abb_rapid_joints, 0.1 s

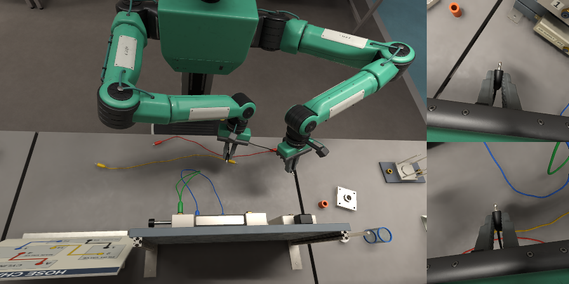R joints 99 1 -103 108 -110 88 -61, 484 98 124, 45 -8 -89, -17 -99 1, 13. L joints 116 58 -116 124 -106 79 -89, 552 307 184, 38 17 -91, 41 -91 0, 13. Torso joints 589. Base. Camera 828 -72 939, -44 13 -89, 3 99 13
T_ROB_R: MoveAbsJ [99.1,0.7,-103.3,108.4,-109.7,87.8,-60.8], vmax, fine, tool0;
T_ROB_R: g_MoveTo 12.6;
T_ROB_L: MoveAbsJ [115.9,58.1,-116.2,123.7,-106.3,78.7,-89.2], vmax, fine, tool0;
T_ROB_L: g_MoveTo 12.7;
Set_torso [588.7];
Set_base [0.0,0.0,0.0];

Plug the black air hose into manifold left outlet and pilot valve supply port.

T_ROB_R: MoveAbsJ [97.0,-3.0,-104.5,99.5,-111.6,84.1,-66.9], vmax, fine, tool0;
T_ROB_R: g_MoveTo 0.0;
T_ROB_L: MoveAbsJ [116.9,61.4,-116.9,121.9,-105.8,76.3,-98.0], vmax, fine, tool0;
T_ROB_L: g_MoveTo 0.0;
Set_base [0.1,0.0,0.0];
